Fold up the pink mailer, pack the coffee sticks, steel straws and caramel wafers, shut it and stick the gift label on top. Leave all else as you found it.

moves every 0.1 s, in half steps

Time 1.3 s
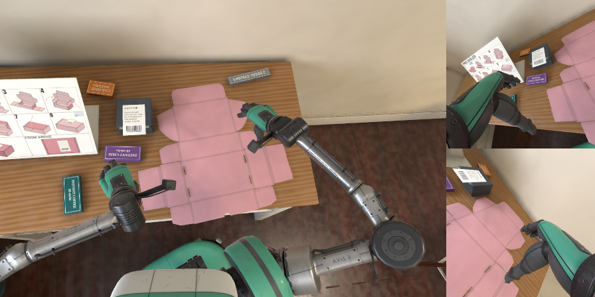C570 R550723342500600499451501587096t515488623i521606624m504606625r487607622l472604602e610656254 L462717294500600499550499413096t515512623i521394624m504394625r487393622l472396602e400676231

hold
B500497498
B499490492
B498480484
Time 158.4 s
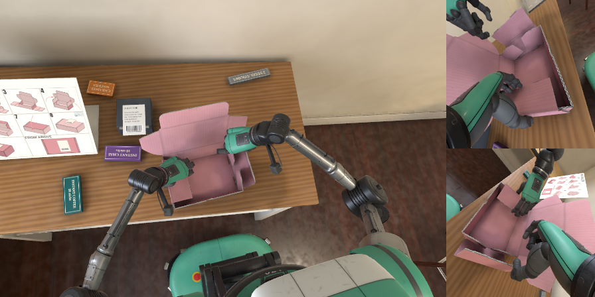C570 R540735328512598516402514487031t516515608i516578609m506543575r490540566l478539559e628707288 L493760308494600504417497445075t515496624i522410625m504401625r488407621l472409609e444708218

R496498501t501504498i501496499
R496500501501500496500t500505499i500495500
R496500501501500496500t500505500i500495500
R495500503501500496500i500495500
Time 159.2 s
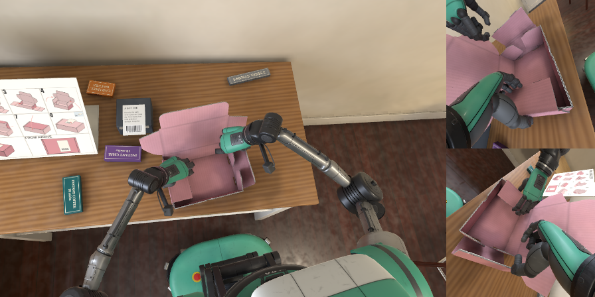C570 R538737329520596519404523486017t517523607i517568608m506543575r490540566l478539559e623706290 L493760308494600504417497445075t515496624i522410625m504401625r488407621l472409609e444708218

R496560505505500483500t500501499i500498499
R500570506504500487500t500505498i501494498m500500498r500500498l501501499
R509570507502498492500t500502500i500499500m500501500r499500500l501500500
R513562506t500504499i500496499m500500499r500500499l500500499
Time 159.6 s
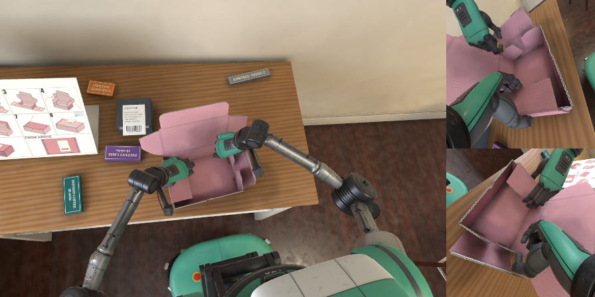C570 R539751331529593522407533486012t517527605i518564607m506543573r490540565l479539559e620708289 L493760308494600504417497445075t515496624i522410625m504401625r488407621l472409609e444708218

R513550504500498500500t501500501i500501501m500500501r500500501l500500501
R510536503t500503501i500497501
R506524502502498501500t500503501
R504516501t500504500i500495500
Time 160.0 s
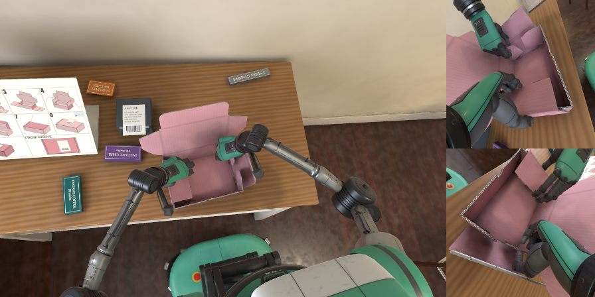C570 R541760331529593522407533485008t517529607i518563608m506543574r490540566l479539560e621710287 L493760308494600504417497445075t515496624i522410625m504401625r488407621l472409609e444708218

R504514501500498500500t500504500
R504514501t500503500i500495500
R504512501500498500500t500503500i500496500
R502512501t500503500
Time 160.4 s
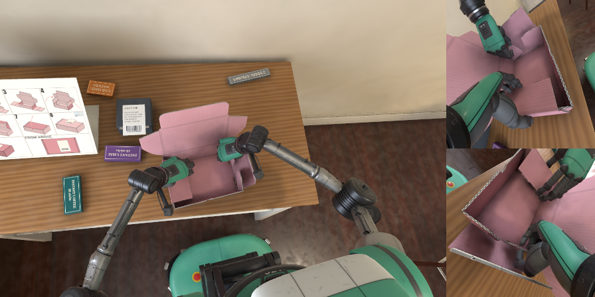C570 R542762331529593523407533483002t517534607i518558608m506543574r490540566l479539560e622711287 L493760308494600504417497445075t515496624i522410625m504401625r488407621l472409609e444708218

R502508499t500503500
Rt500503500
Rt501501498i501497498r500500499
Rt501505496i501493496m500500497r500500497l500500498
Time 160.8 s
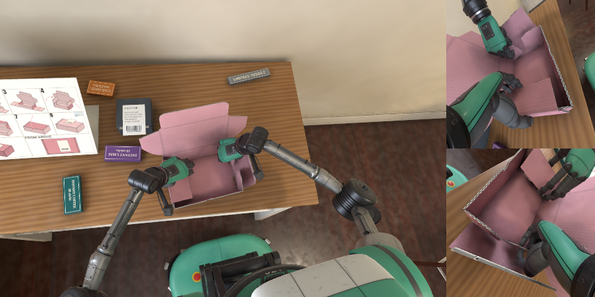C570 R542764331529593523407533483000t518536606i519555607m506543574r490540566l479539560e622711286 L493760308494600504417497445075t515496624i522410625m504401625r488407621l472409609e444708218

Rt502511493i503488493
Rt502517489i503484489m500500497r500500497l501500497
Rt503518489i504484489m500500497r500500497l501501497
Rt503519488i504483489m500500497r500500497
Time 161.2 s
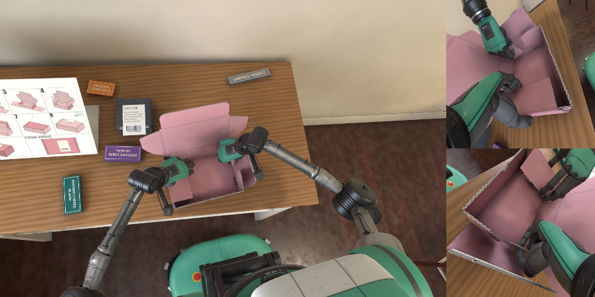C570 R542763331529593523407533483000t518537605i519554606m506543570r490540562l479540556e622711286 L493760308494600504417497445075t515495624i522410625m504401625r488407621l472409609e444708218

Rm500500497r500500497l500500498 Li499501500r500501500
Rt502518488m500500497r500500497l500500498
Rm500500497l500500498 Lr500501500
Rm500500497r500501497l500501498
